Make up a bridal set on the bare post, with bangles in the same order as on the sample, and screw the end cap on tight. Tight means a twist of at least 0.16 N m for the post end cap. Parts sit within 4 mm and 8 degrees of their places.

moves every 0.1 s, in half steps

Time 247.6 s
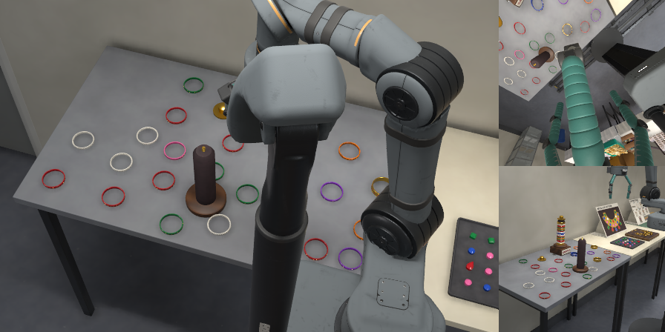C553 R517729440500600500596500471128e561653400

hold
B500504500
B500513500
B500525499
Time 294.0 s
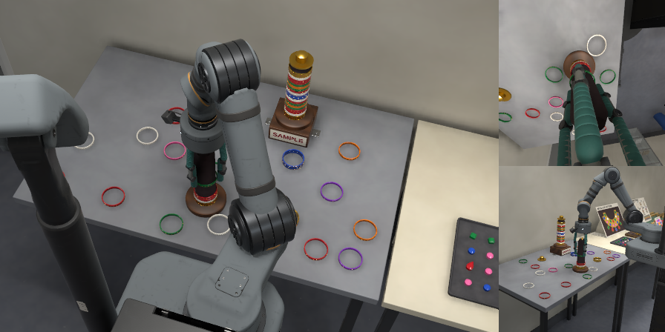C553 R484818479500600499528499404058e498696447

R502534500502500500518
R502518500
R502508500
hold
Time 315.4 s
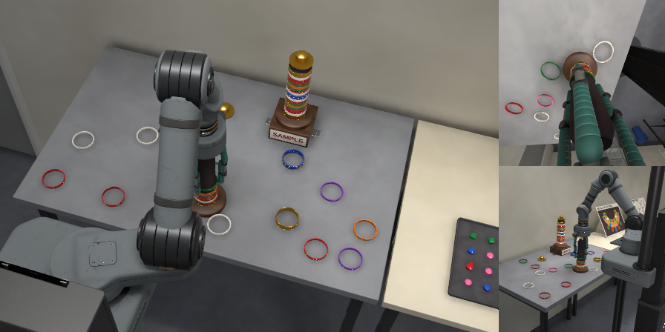C553 R484822478500600500550500413060e479699445

R502508500
R500502500
hold
R500500500
hold
R500498500
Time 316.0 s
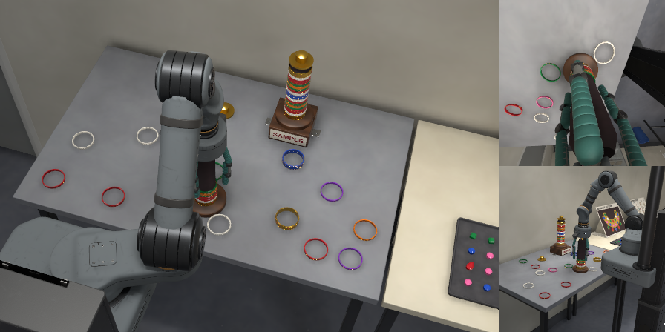C553 R485823478500600500550500413075e479700445

R500480500
R500458500
R500430498
R500408498
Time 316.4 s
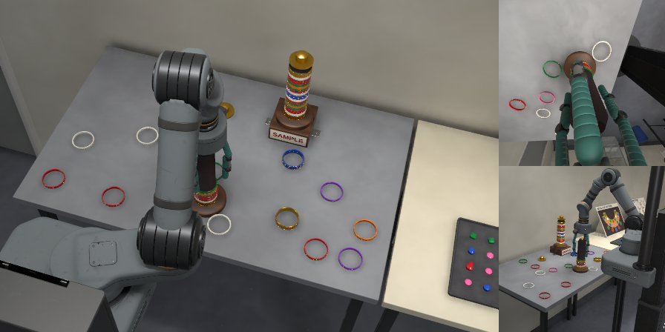C553 R485814478500600500550500413075e479695440

R498396500
R498394502
R500394502
R498400500
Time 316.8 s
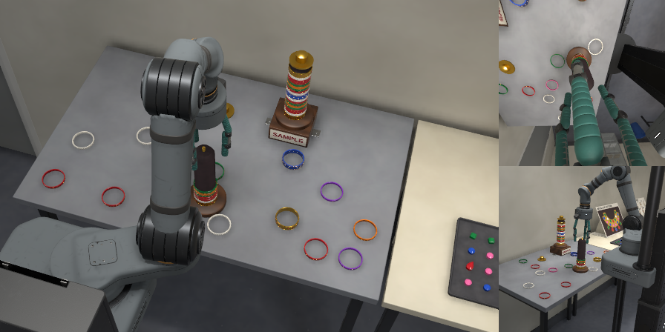C553 R485791478500600501550501413075e476687427

R488422500
R474448500
R443482502
R415510504
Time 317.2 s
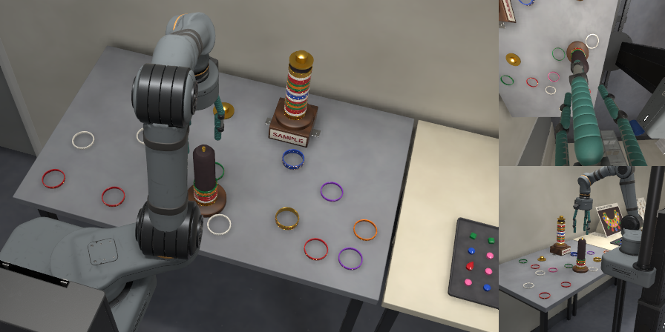C553 R478779479500600501550501413075e473685423

R400532504
R402544504
R407552503
R411556504
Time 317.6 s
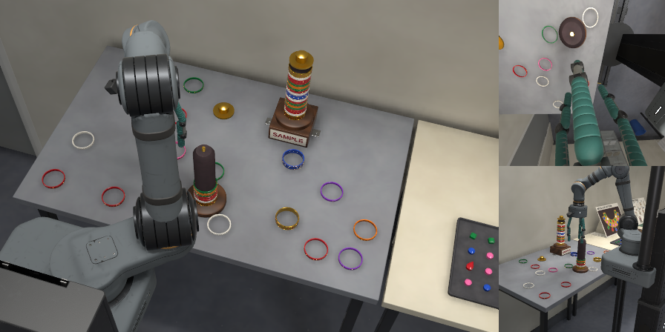C553 R457788479501600500550500413075e466685429

R415562504e463518545
R417568502e459524547
R423574501
R427578502
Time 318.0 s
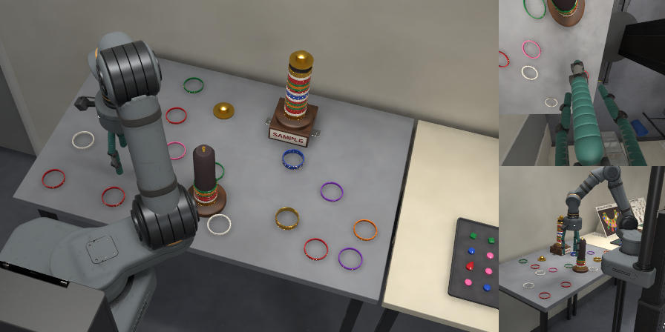C553 R442801480501600500550499413075e456690439

R435584505
R443588504
R457588502
R471582502
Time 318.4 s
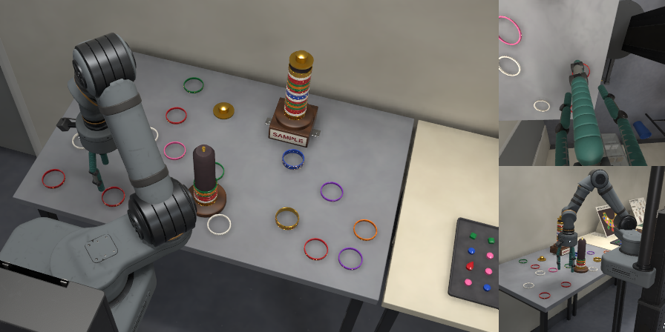C553 R427822480501600500550499413075e444699452

R486562502
R495540503
R500518502
R500506500
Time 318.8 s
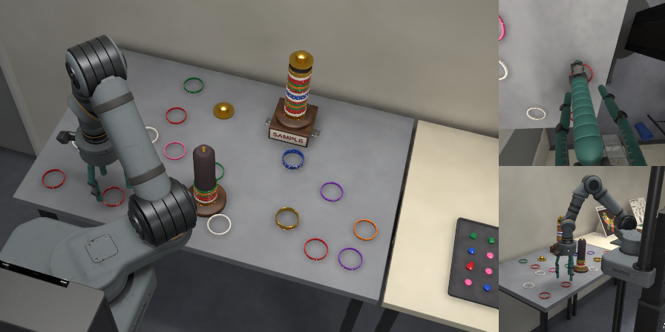C553 R425831481500600500550500413075e440705457

hold
hold
R500510500
R500520498
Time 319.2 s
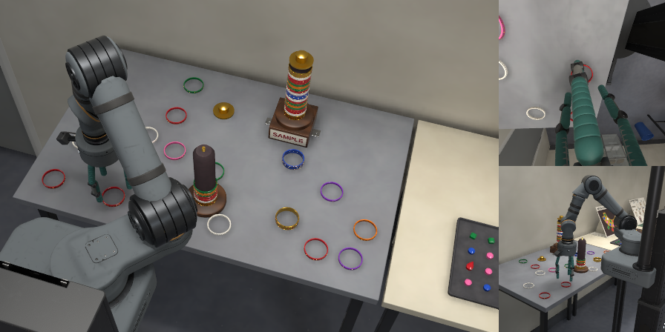C553 R425832480500600500550500413075e439706457

R500534498
R500542498
R500534498
R500522500500500500479
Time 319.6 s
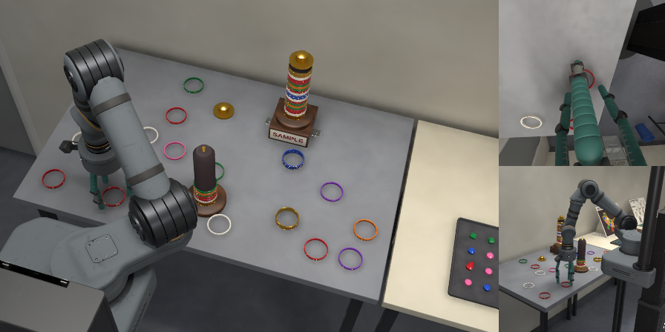C553 R425840480500600500550500413075e437711461

R500512500
R500506500
R500502500
hold
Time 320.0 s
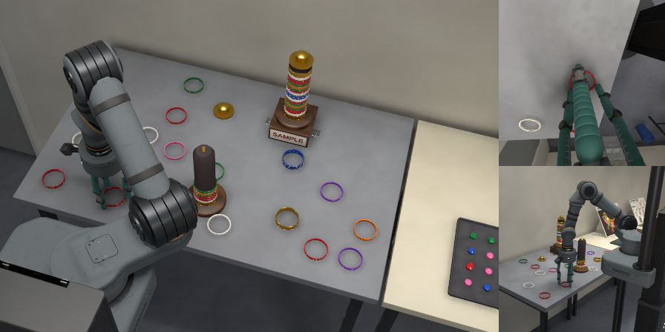C553 R425842480500600500550500413058e436712461

hold
hold
hold
R500484500
R502462500
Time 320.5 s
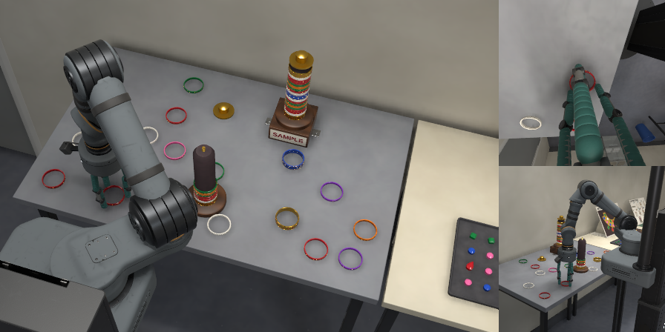C553 R425839480500600500550500413058e437711461

R514434500
R527416498
R541408498
R551410497
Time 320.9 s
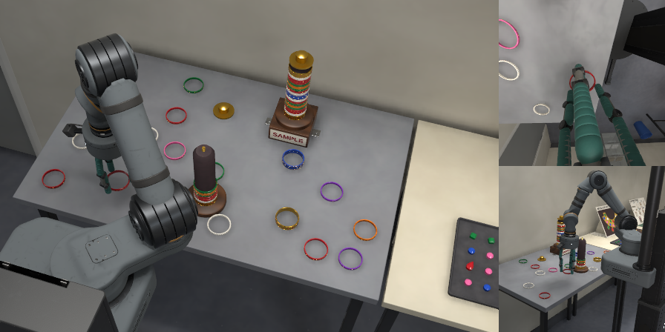C553 R432821480499600501550501413058e446699452

R559416498
R563420499
R567424497
R571426498
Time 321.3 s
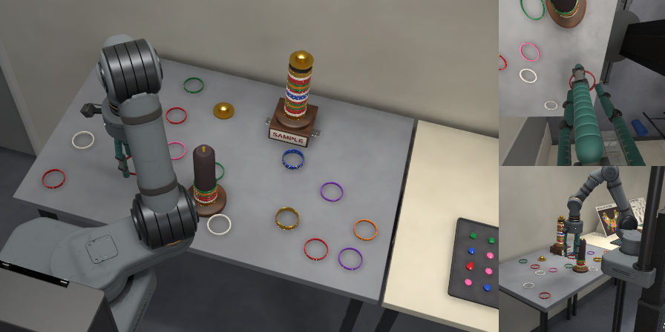C553 R445804479499600501550501413058e458690440

R575428498
R577430499
R579436499
R583440500
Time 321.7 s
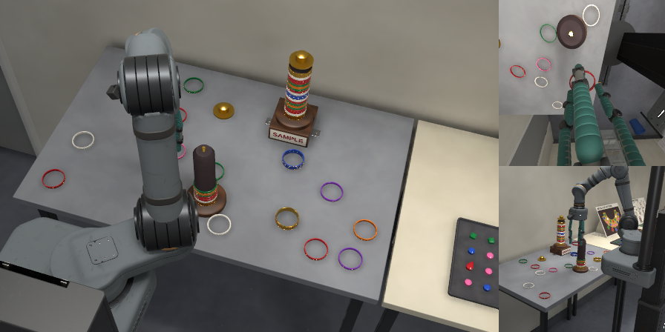C553 R462789479500600501550501413058e467686428

R587444498
R589452498
R583470500
R573490500
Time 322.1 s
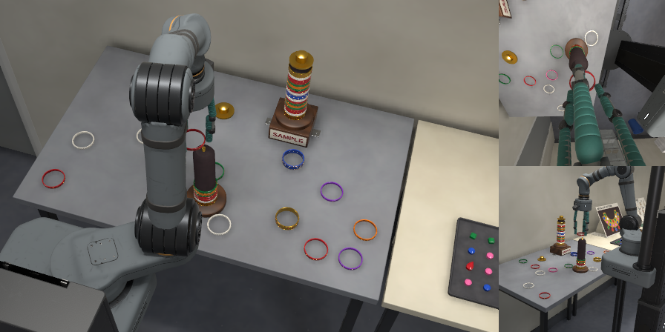C553 R480780478500600500550500413058e473685423

R546510500
R522520499
R506516499
hold
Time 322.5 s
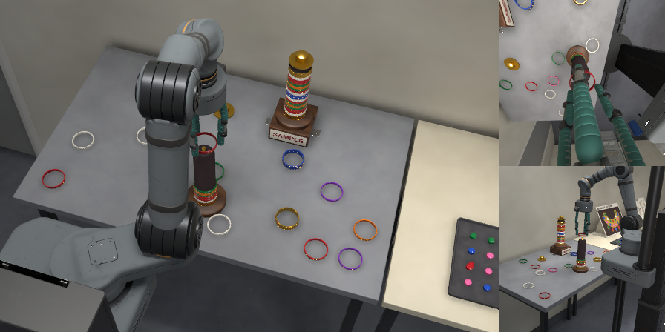C553 R485783478500600500550500413058e475686425

R500500500
hold
hold
hold
R500514502
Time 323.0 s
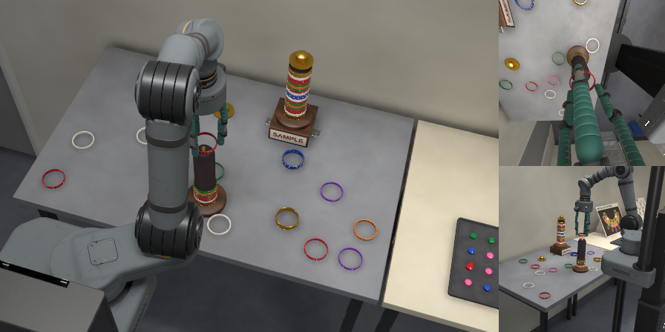C553 R485783478500600500550500413058e475686425

R500530502
R500542500
R500548500
R500558500e511516522
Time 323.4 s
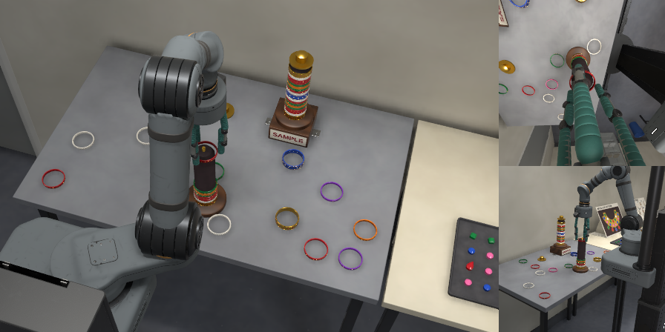C553 R484793479500600499550499413058e476687429

R500570500
R504580501
R504584503
R502582500
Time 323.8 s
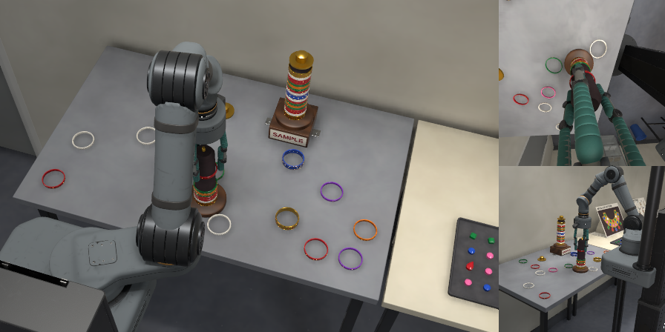C553 R484810479500600499550499413058e478693437

R504572501
R504552501
R502532500502500498518
R504516501
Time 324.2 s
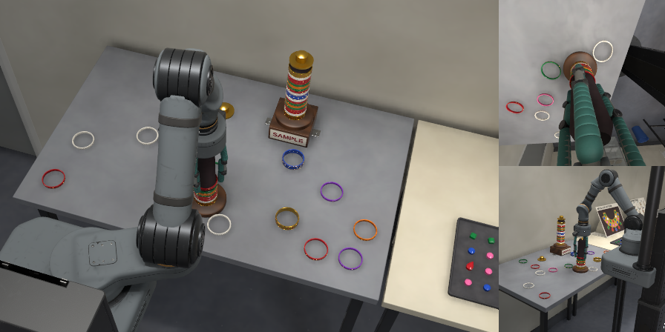C553 R484821478500600500550500413059e479698444

R504508501
hold
hold
R498500500
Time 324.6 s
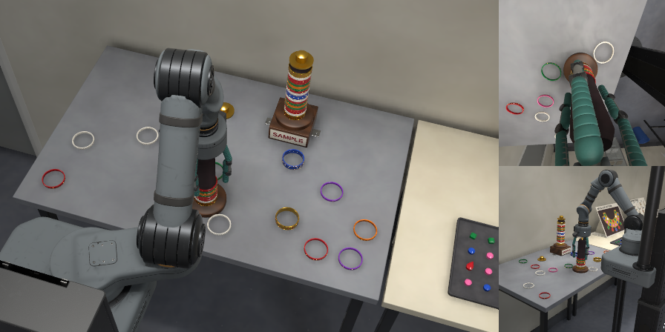C553 R485821479500600500550500413076e479699445

hold
hold
hold
R500478500
R500454500
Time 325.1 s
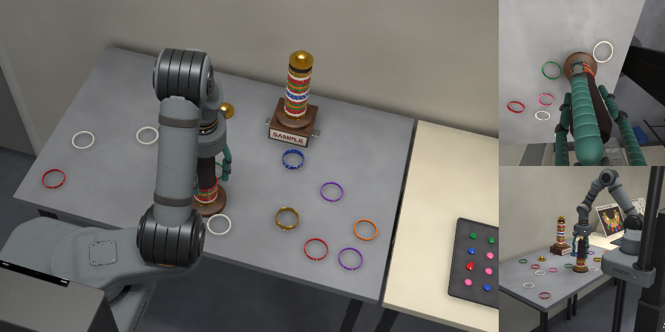C553 R485818479500600500550500413076e479698444

R500424500
R500402500
R500390500
R498390500
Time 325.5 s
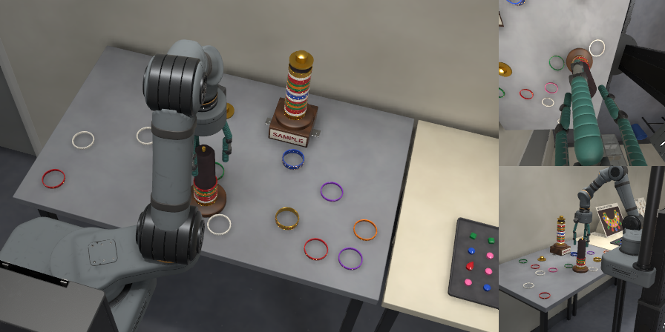C553 R485797479501600501550501413076e477689432

R491394507
R483406520
R466442542
R449482563
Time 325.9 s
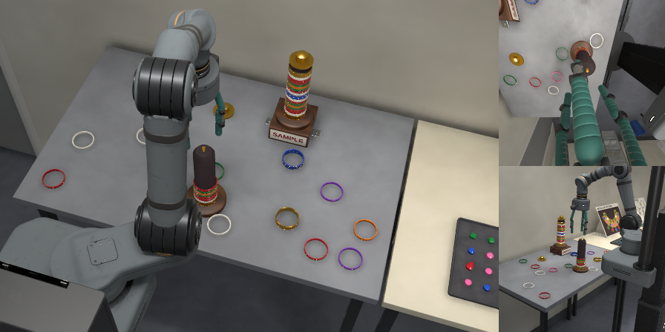C553 R480780485500600501550501413076e474686427

R441520577
R439546578
R439560574e476536583
R442566571
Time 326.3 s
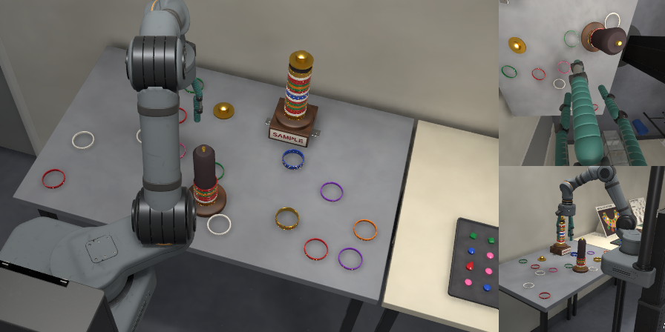C553 R467790501501600499550499413076e468691445

R446572567
R446574569
R446578567
R449580563
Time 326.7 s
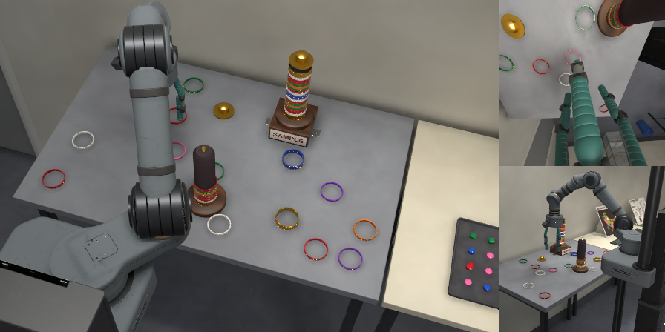C553 R455807515501600499550499413076e461701463

R453582562
R453584560
R456582554
R463576547
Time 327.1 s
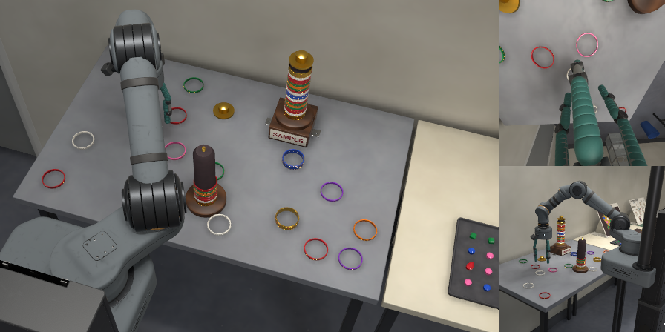C553 R445824527501600499550499413076e453715478

R477558533
R487540518
R495518507
hold
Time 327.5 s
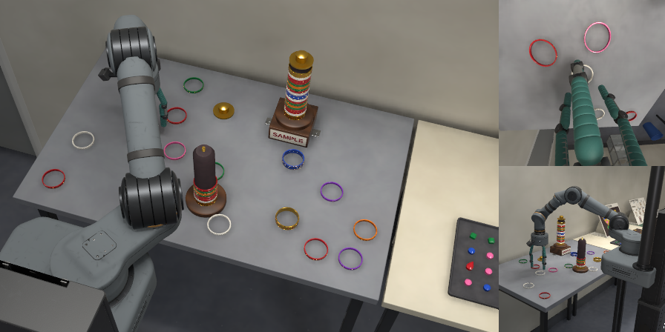C553 R443831530501600500550499413076e450722484

R500500500
hold
R500502500
R500510498
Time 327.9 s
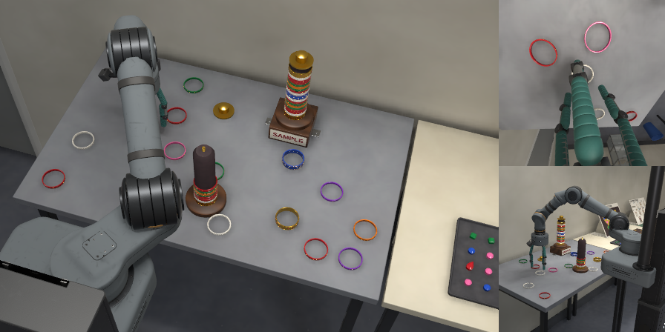C553 R443832530500600500550500413076e450722483

R501520496
R501534494
R501542496
R500536498
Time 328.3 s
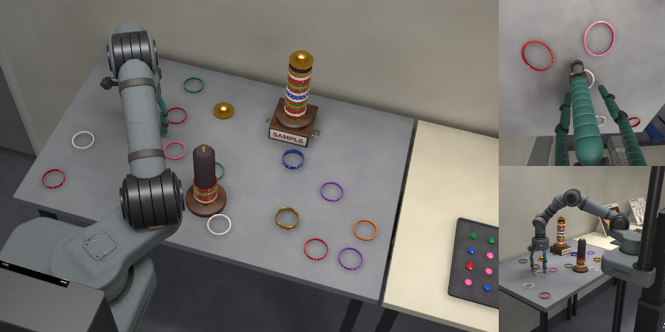C553 R443839529501600500550500413076e450726485

R500522500500500502479
R500512500
R500508500
hold
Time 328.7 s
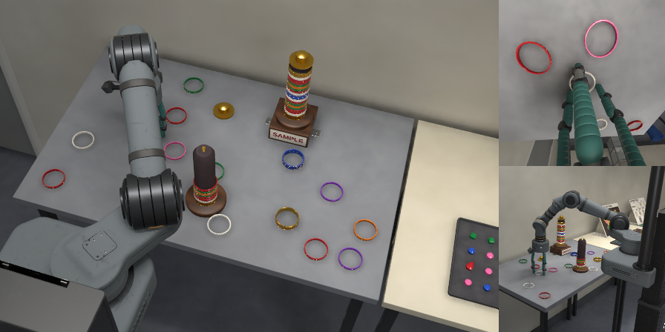C553 R443842529500600500550500413059e450728486

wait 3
R500500500500500500496
hold
hold
R500482500
R505460495
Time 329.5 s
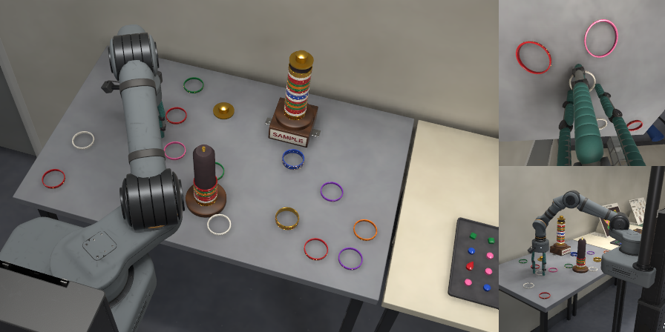C553 R443841529500600500550500413058e450727486

R517436480
R529422464500498500500e527442453
R537416453
R542418447
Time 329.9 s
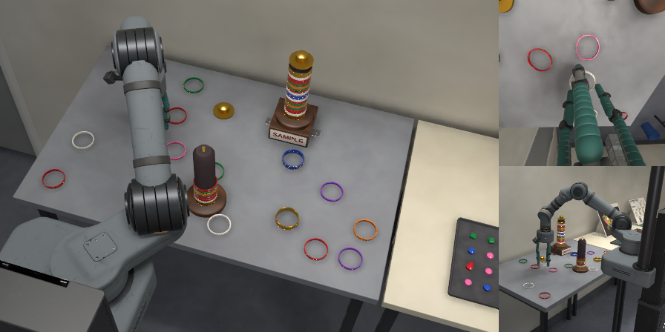C553 R448825523500600501551501414058e455715476

R544422444
R546426444
R549426440496498499500
R549428440
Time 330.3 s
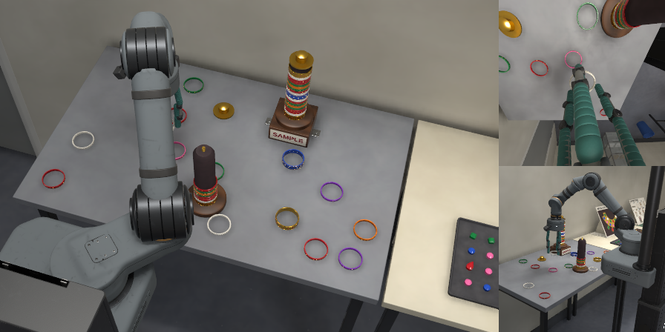C553 R458808511500600501551501414058e463701461

R549430438
R549432438
R551432437
R554436435498500500500
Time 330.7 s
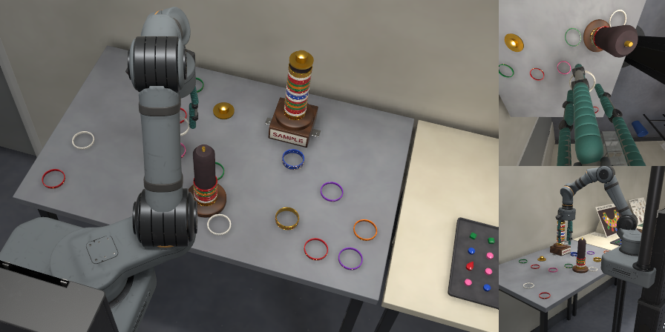C553 R469793498500600501552501414058e469692444

R554440433
R554446433
R551460437496498499500
R546480444
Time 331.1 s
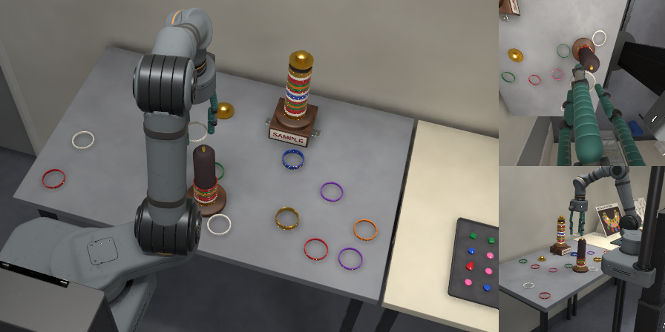C553 R480781484500600501552501415058e474686428

R531504464
R514516484
R505514495
hold
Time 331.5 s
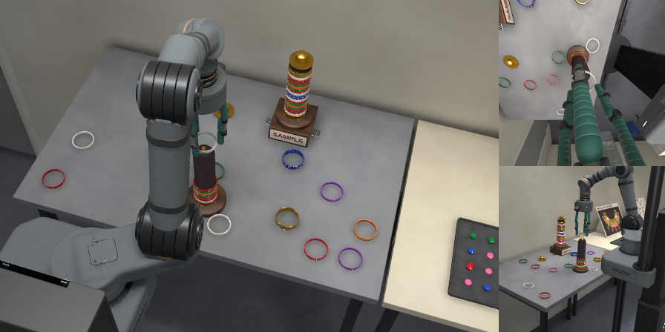C553 R484783479500600500553500415058e475686425

hold
hold
R500514500
R500530500
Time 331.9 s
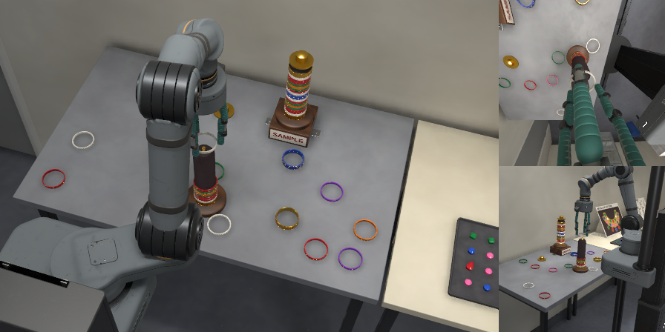C553 R485784478500600500553500415058e475686425

R500540500
R500546500
R500556500
R500564500
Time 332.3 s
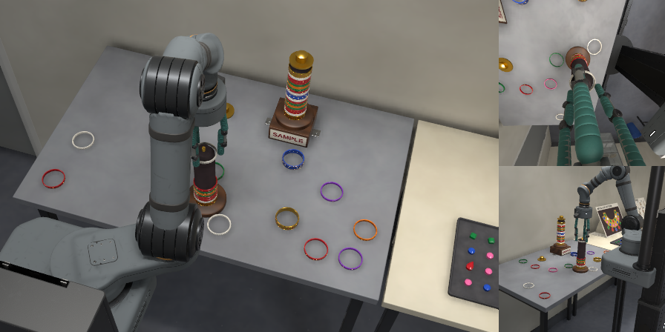C553 R484794478500600499553500415058e476688430

R502574500e510522532
R502580500502500500500e511528536
R502578500e511532538
R502568500
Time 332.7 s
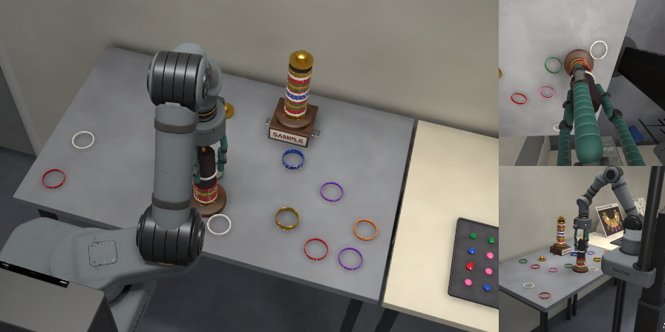C553 R484811478500600499552499415058e478694439

R502548500
R502528500502500500518
R502516498
R502508498
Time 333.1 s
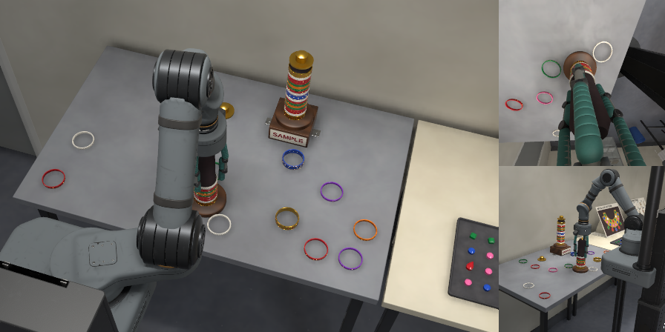C553 R484819478500600500552500415063e479698443

hold
R500500502
hold
hold
hold
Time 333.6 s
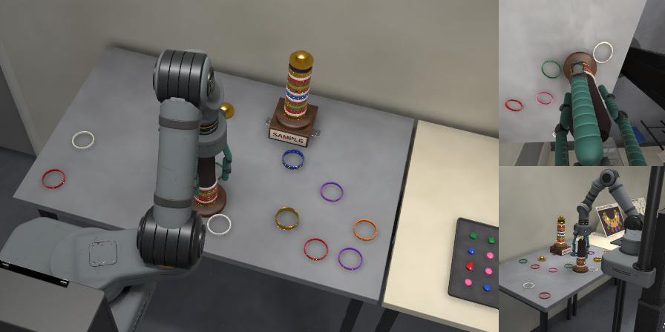C553 R485819478500600500552500415076e479698443

hold
R500478500
R500454500
R500424498
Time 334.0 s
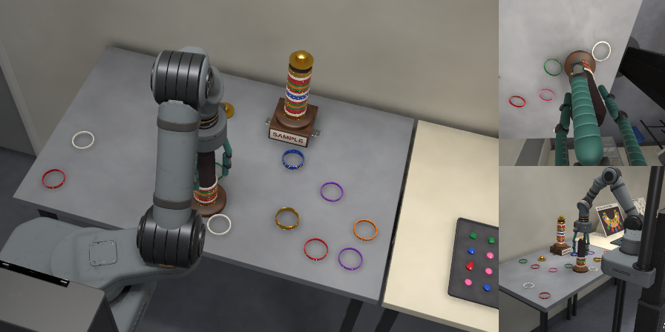C553 R485812478500600500552500415076e479695440

R500400498
R498388500
R502392502498498500500
R517412510
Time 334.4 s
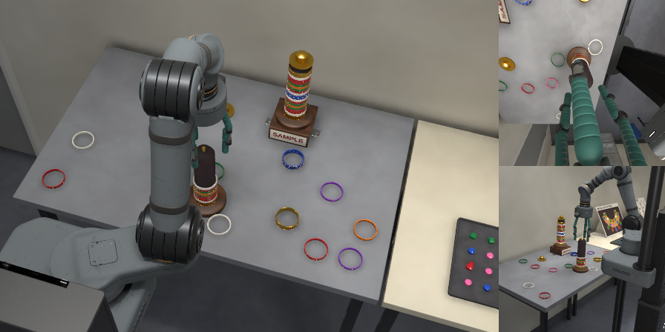C553 R485789479500600501553501415076e476687428

R539438522
R565480537
R584516550
R591542553
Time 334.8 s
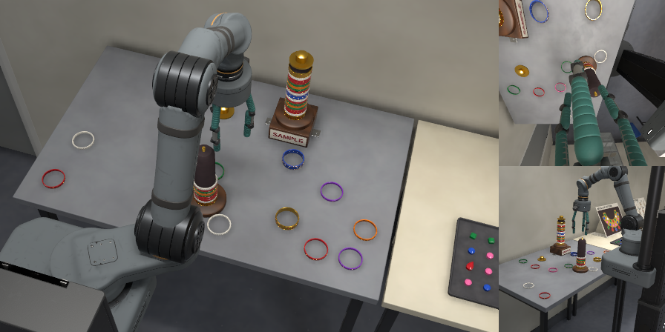C553 R500787487500600500553500415076e481690433

R589554553
R586562550502498498500
R584566548
R582570546
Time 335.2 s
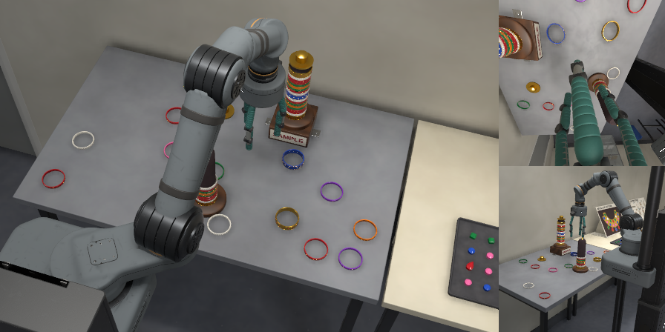C553 R518800497499600499554500416076e492700448

R580572546
R578574545
R574576545502498498500
R569578542
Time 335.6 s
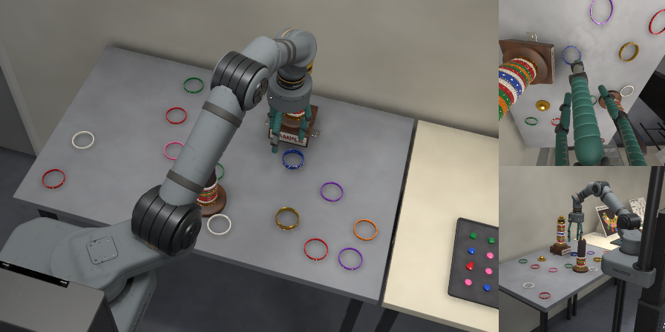C553 R534815506499600499554500416076e503716460

R562574535
R543558524
R524540514
R509520507
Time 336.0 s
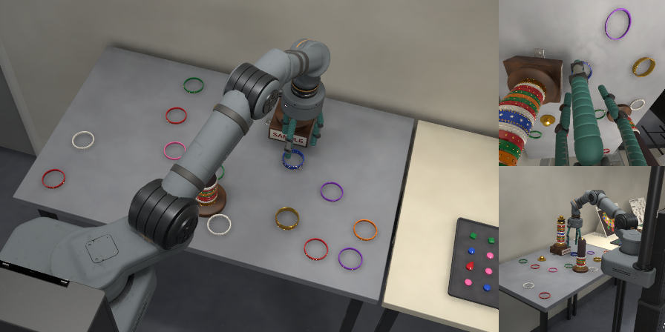C553 R541826511499600499554500416076e509731467

R504506503
hold
hold
R501514496e503508492
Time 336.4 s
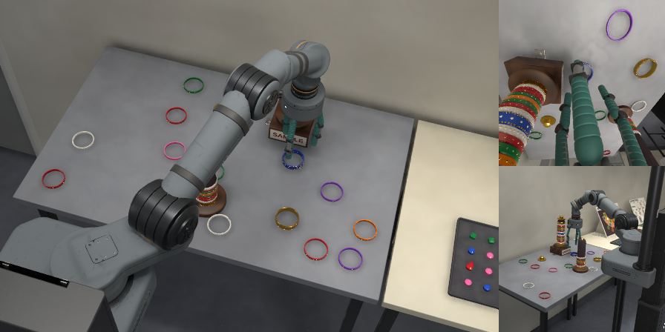C553 R541827511500600500555500416076e509731467

R499530492
R501550492
R501560496
R500552500
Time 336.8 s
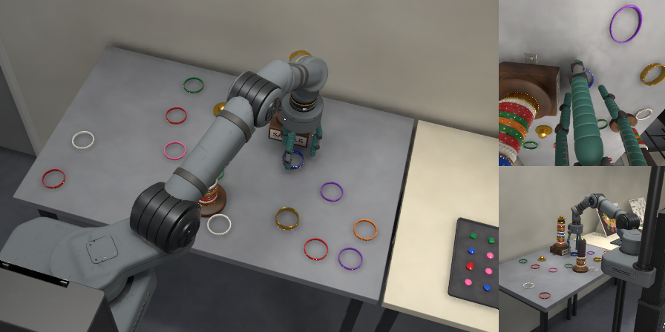C553 R541838509499600500555500416076e510736467

R500532502500500498479
R500516500
R500508500
hold
